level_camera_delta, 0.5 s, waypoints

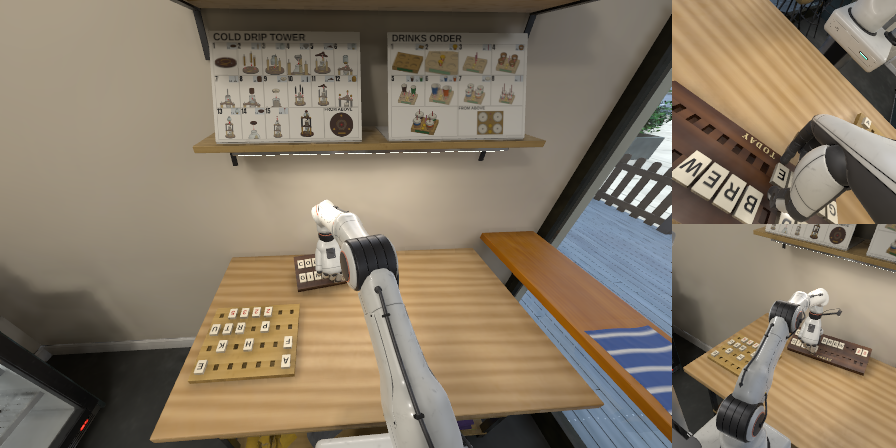R -13 737 710, -9 91 40, 22 41 -89, 25, tips 21 34 176, 21 99 178, 9 61 99, -15 59 86, -31 56 78. Base. Camera 805, 0 57 82, 100 0 0

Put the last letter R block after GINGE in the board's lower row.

R480464468499478490501t500500500i500500500m500500506r500498507l501500507 B500500500
